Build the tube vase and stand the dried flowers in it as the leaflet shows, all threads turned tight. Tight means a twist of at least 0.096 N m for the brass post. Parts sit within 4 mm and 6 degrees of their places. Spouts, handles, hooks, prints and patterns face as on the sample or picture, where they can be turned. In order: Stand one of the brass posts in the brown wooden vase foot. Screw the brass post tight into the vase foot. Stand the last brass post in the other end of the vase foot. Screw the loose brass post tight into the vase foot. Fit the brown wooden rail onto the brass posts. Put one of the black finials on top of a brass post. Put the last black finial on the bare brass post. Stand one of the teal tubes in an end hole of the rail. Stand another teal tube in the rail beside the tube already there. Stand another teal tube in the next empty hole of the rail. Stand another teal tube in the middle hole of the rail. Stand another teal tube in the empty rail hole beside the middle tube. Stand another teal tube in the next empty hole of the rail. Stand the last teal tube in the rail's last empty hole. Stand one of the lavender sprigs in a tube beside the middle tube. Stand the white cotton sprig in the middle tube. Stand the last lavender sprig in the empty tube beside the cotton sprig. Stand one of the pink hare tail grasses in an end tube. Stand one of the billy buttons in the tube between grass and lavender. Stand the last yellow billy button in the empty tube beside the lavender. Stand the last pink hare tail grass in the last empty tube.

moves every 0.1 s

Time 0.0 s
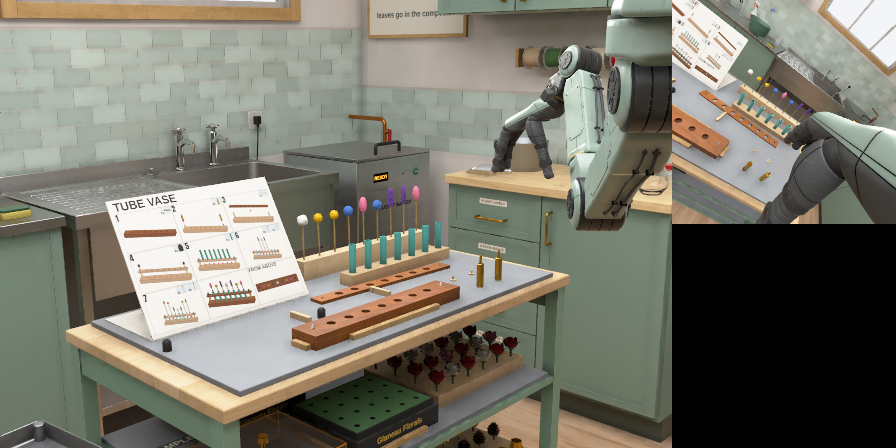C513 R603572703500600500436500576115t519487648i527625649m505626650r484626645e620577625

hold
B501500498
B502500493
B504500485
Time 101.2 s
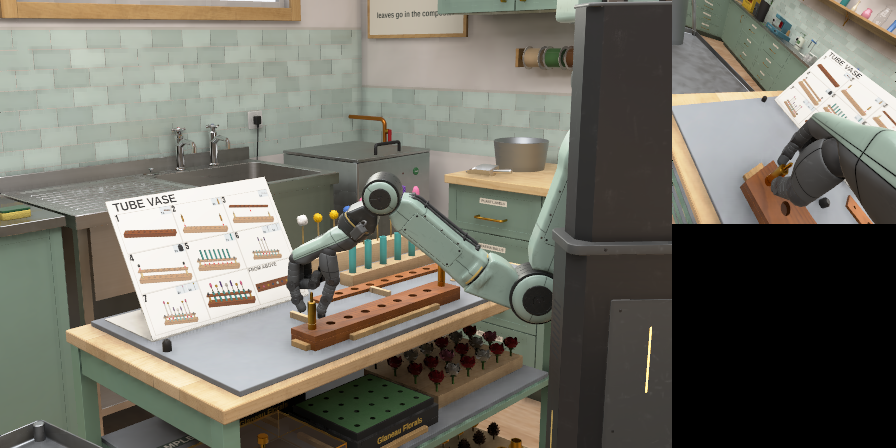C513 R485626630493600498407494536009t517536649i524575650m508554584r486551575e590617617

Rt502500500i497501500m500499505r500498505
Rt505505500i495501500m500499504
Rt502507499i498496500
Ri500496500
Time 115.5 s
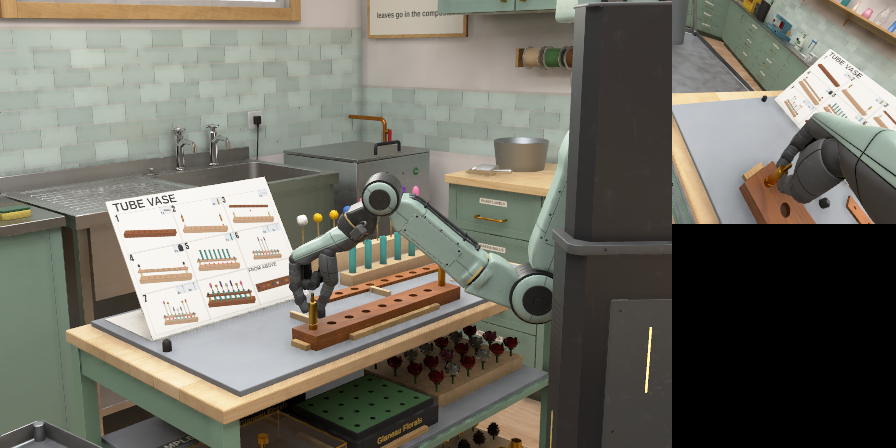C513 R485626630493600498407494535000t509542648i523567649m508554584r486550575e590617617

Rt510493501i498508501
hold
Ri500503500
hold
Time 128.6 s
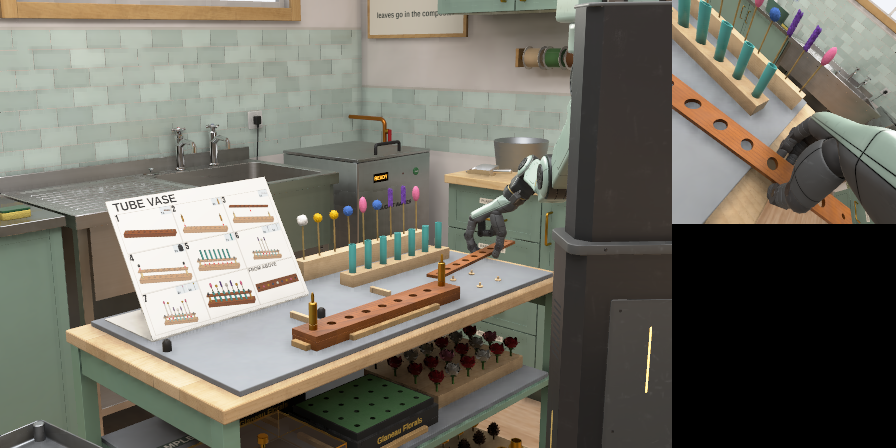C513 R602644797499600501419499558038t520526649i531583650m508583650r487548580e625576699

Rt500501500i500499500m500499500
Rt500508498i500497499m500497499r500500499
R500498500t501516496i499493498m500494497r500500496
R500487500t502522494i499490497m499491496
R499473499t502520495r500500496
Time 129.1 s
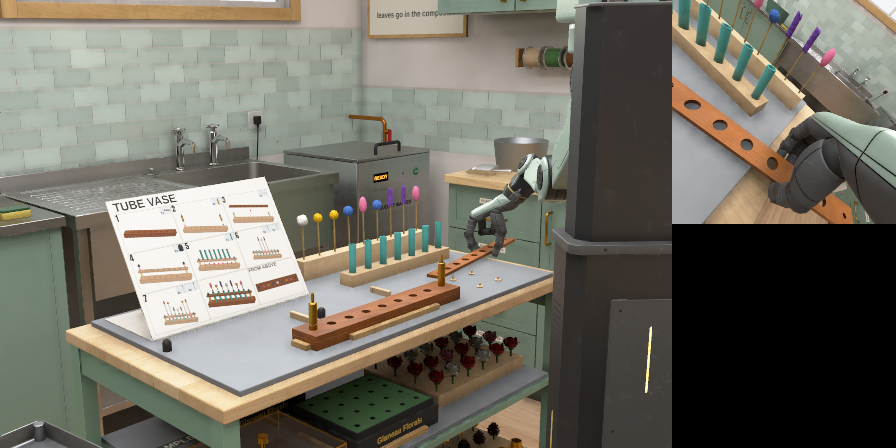C513 R602641797500600500418499558035t520528648i531582650m508582649r487548577e624577698

R497463495t502520495i499489497m499490497r500500497
R494459490r500500497
R491467483499501500500r500501497
R487480476r500501497
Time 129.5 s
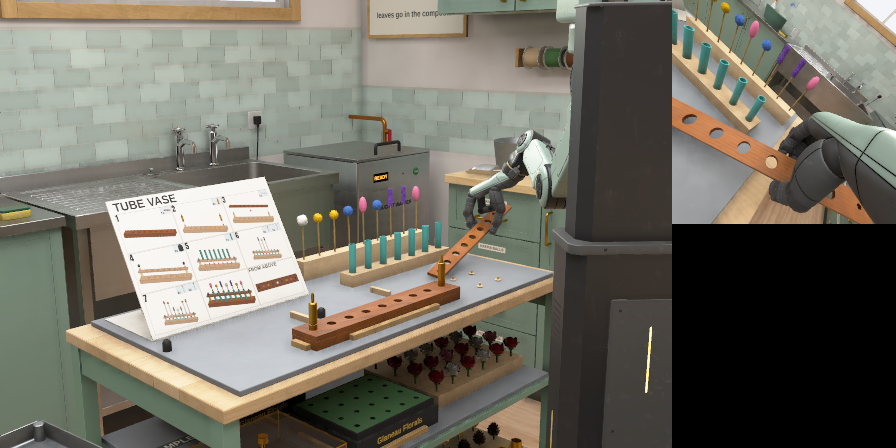C513 R600625793500600501419499559020t520537647i530578648m507575647r487549573e623582694

R484487471499501501500t501511497i499491498m500496499r500501497
R480490465499502501500t500509498r500501497
R478493459i499493499m500498500r500501497
R476494456498502500500t500506499i499495500m500497500r500501498
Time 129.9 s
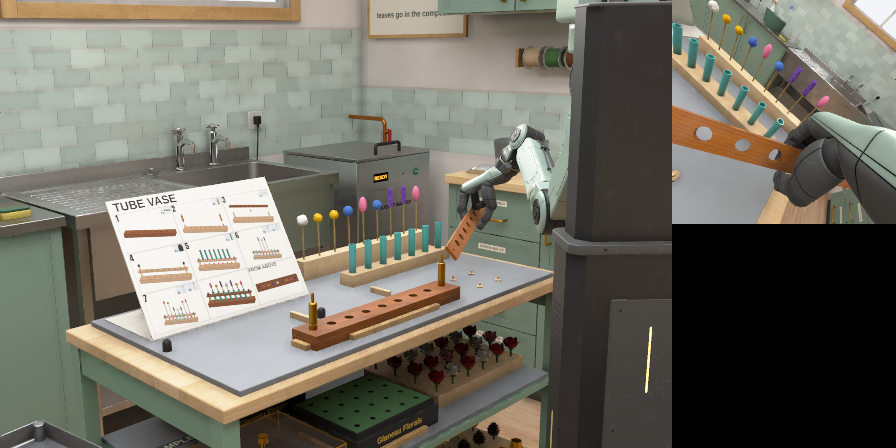C513 R591621778499600501420499560005t520546645i530570647m507571646r486550569e619595683

R475494455t500505499i500496500m500496500r500502498
R474494454498501501500t501505499i500496499m500495499
R475494453498502501500t501506499i500496499m500494498
R475494453498502501500t502507498m500494498
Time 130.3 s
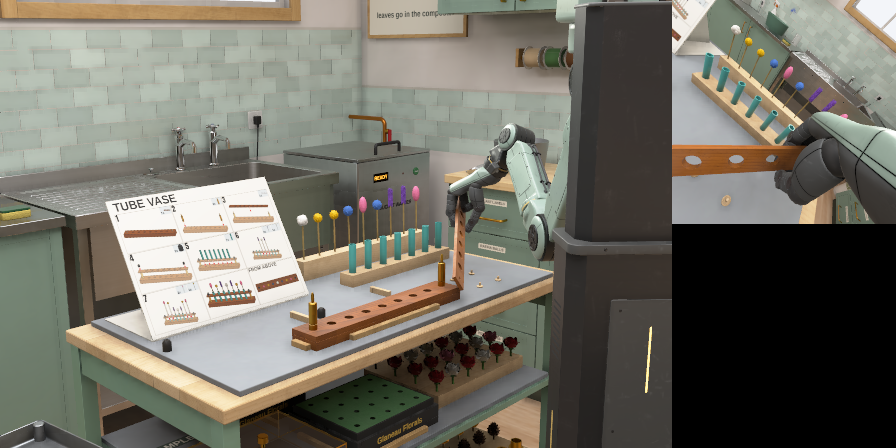C513 R580618758499600500422499563001t519548645i530566647m508569647r486552567e614605669

R474493454498502501500t502507499i500496500m500494498
R474493454m500494498
R474494454498502500500t502507498i499496499m500494498
R474494454498502500500t502508498i499495499m499493498
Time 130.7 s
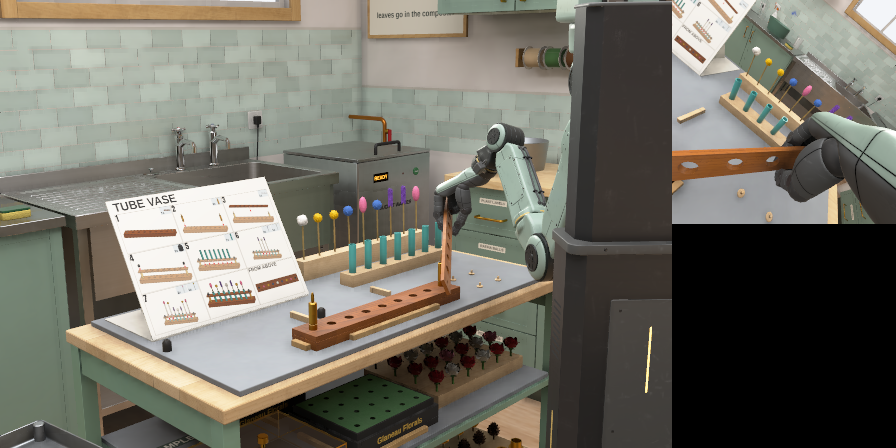C513 R570615740498600500424499565000t519550646i530565648m508566647r487552567e610612657

R474493454498502501500i499495499m499494498
R475493453
R475494453499502501500t503508497i499495498m500494498
R474494454499502501500t504510497i500497499
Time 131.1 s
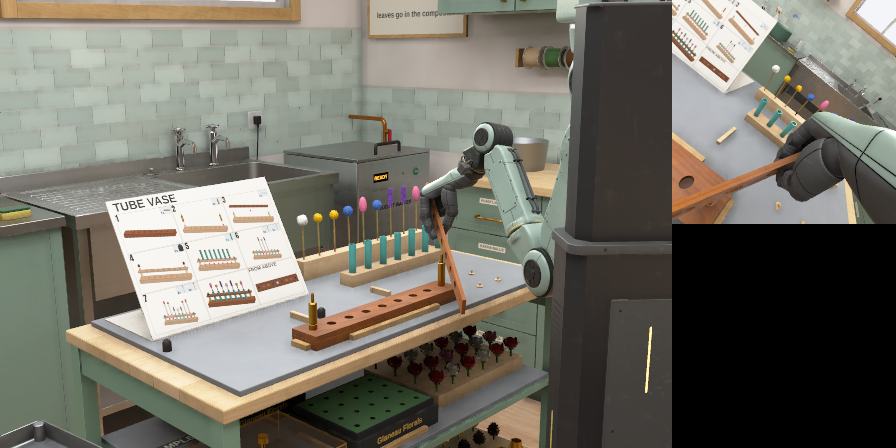C513 R557612717497600499426499568000t516549646i529561647m508564646r487552567e606616645

R473493454498502501500t506510497m500493497
R474493454498502500500t503511496i499496499
R475493454498502500500i499496499m499493497
R476494454498502501500
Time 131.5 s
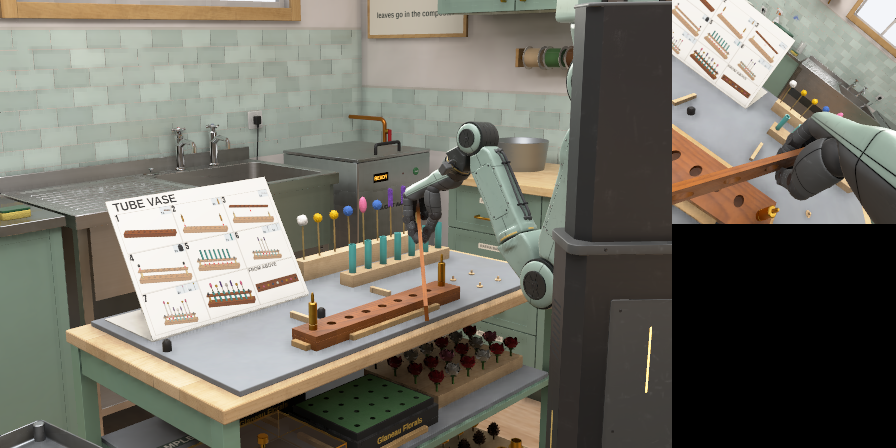C513 R545609697497600498429500570000t519551646i529562648m508563646r487552567e603618636

R476493455t503511496
R478498460499501500500
R482505467499501500500
R489512479499501501500i499495498m499492497
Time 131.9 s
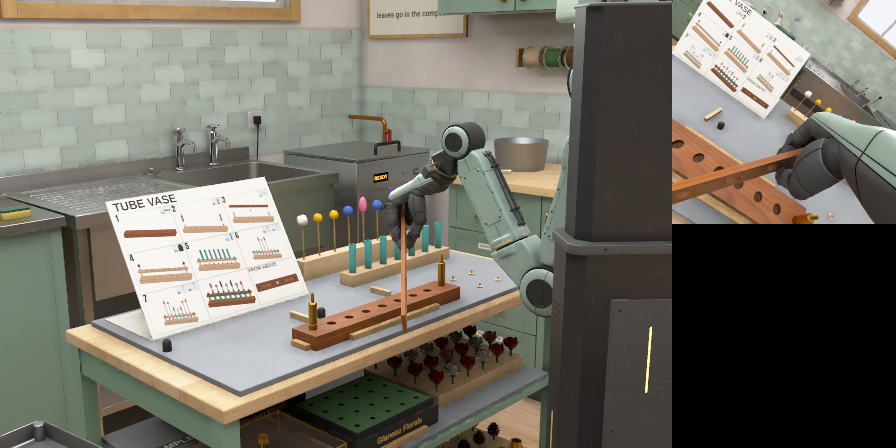C513 R535608679497600497430500572000t519551646i530562648m508563647r487552567e602619628

R495517490
R499513497
hold
hold
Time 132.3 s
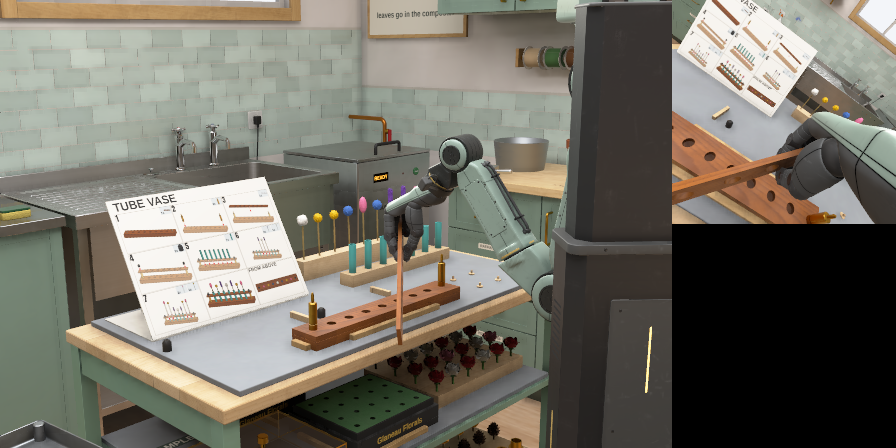C513 R534613676496600497431499572000t518551646i529562648m508563647r487552566e606620624

hold
R502501506498503500500
R503502513496506500500
R504502517496508500500
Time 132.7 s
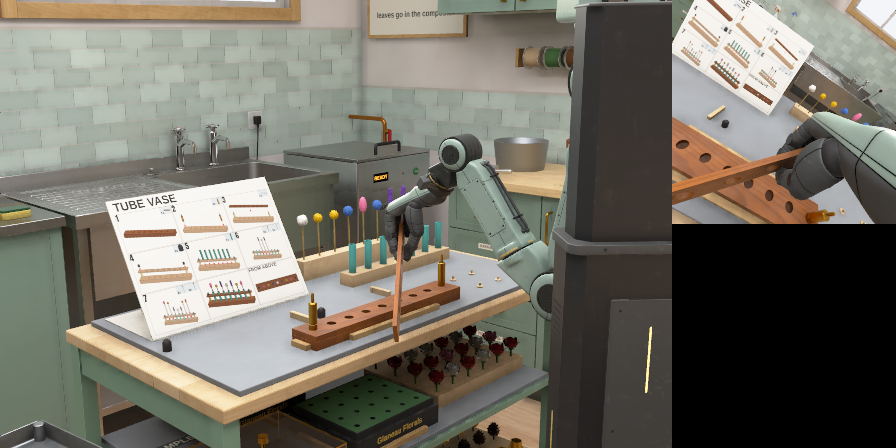C513 R535614679496600494434501575000t518551646i529562648m508563647r487552566e605620625

R504502518496509500500
R505502517496509500500
R505502517497509500500
R505502517497509500500
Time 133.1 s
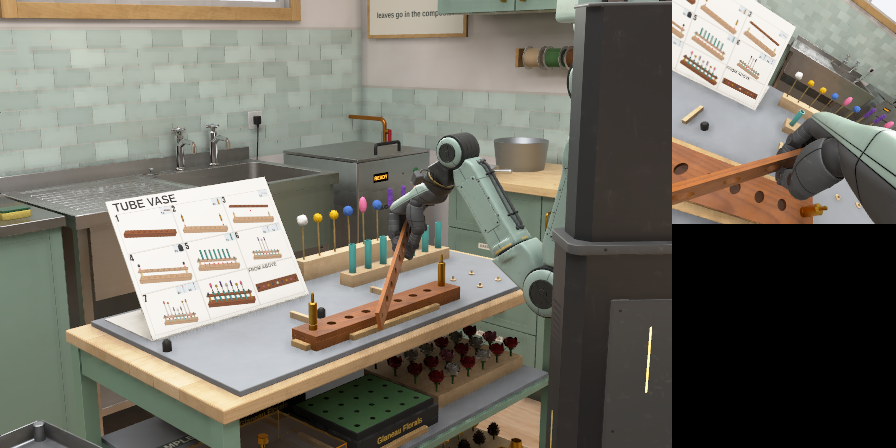C513 R537615687494599489445506583000t518551646i529562648m508563647r487552566e603619629

R505502517496508500500
R505503517496508500500
R504503517497509500500
R505503518497509500500
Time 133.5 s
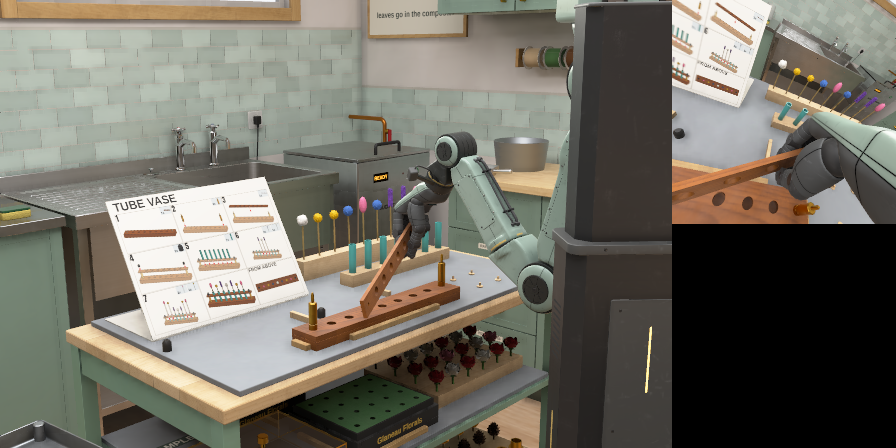C513 R539616694492598484457511589000t518551646i529562648m508563647r487552566e601618633

R505503518496508500500
R505504518496508500500
R505505518497509500500
R506506519497509500500
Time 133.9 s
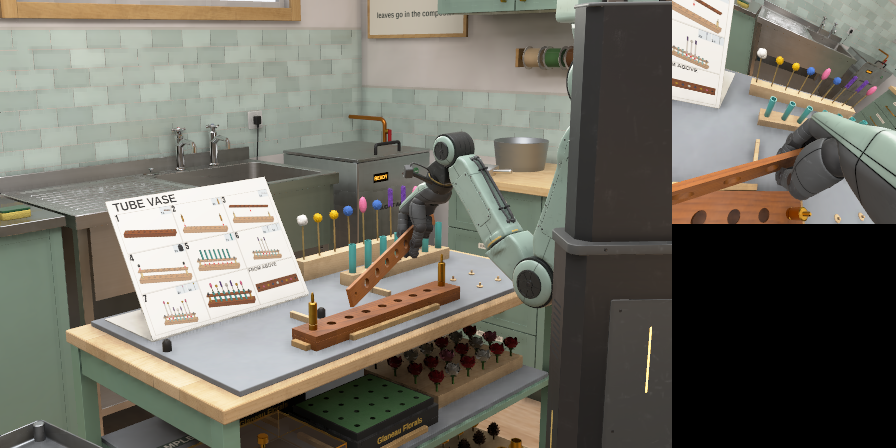C513 R541618702490597479469516594000t518551646i529562648m508563647r487552566e600617637

R506507520496509500500
R506508521496509500500
R506510521497508500500
R506511522497508500500
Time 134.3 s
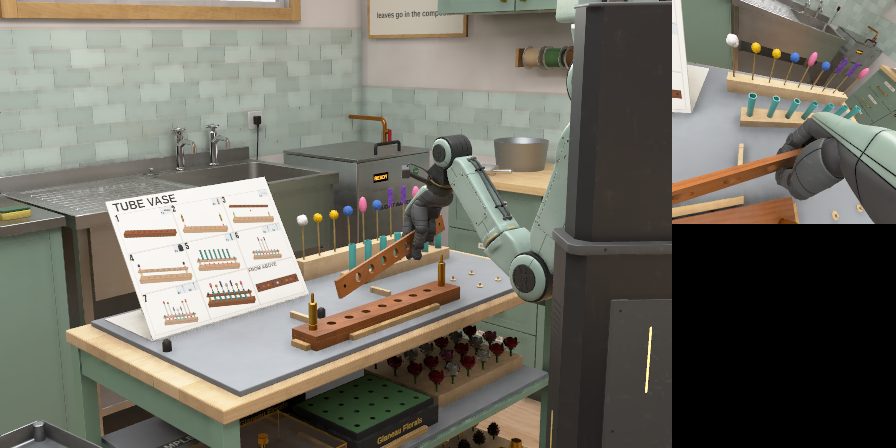C513 R544622711487596475481522596000t518551646i529562648m508563647r487552566e599616642

R506512523497509500500
R507514522497508500500
R506514521497507500500
R505512517498506500500
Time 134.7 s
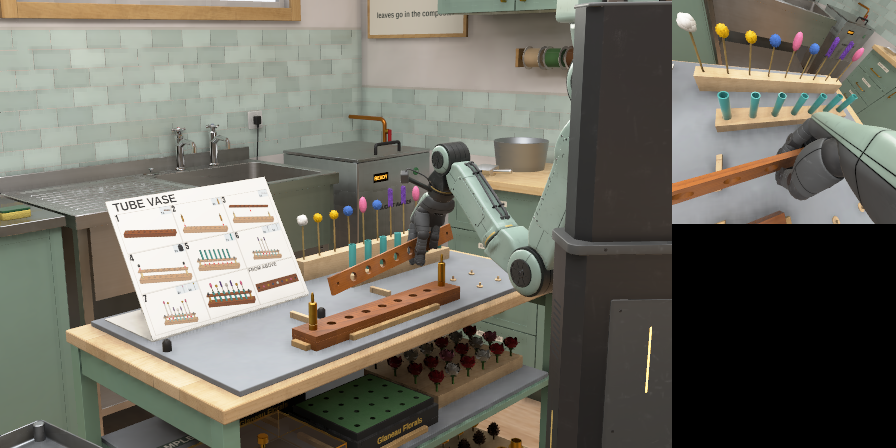C513 R547628721483594471493528596000t518551646i529562648m508563647r487552566e599614646

R504509512499504500500
R502505506
hold
hold
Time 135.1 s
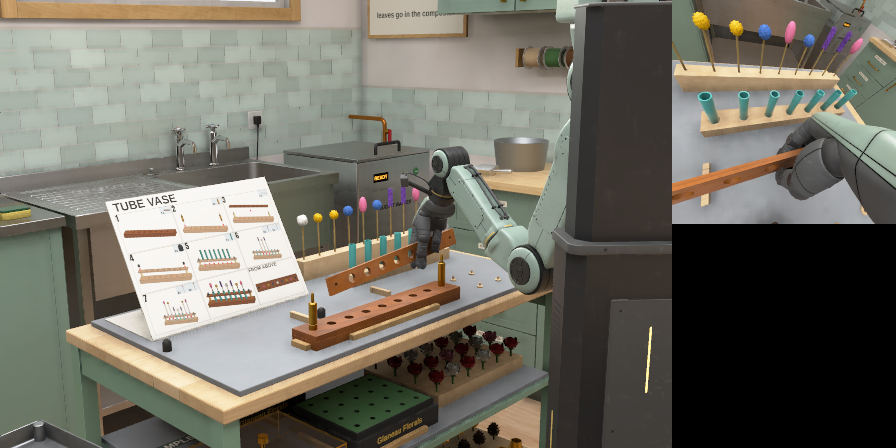C513 R548631724482594471496529596000t518551646i529562648m508563647r487552566e600614648

hold
R500506500
R499513500
R499516500
